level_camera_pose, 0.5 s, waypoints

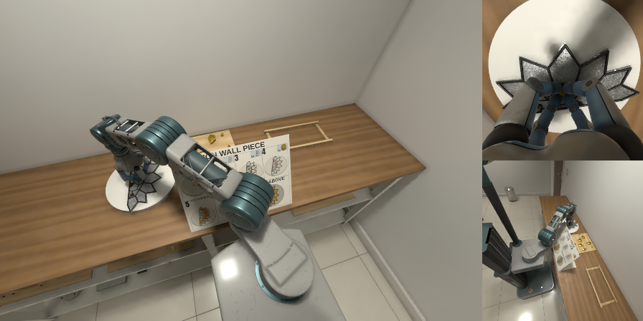R -441 695 459, 0 100 0, -65 0 -76, 10, tips 0 -15 157, 15 0 156, 0 15 157, -14 0 156. Base. Camera 742, 0 79 62, 100 0 0
R390674365500600500435500424010t500500500i500500500m500500500r500500500 B500500500

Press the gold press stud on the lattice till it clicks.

R390666365499600500435500424000t500502499i497500499m500497499r503500499
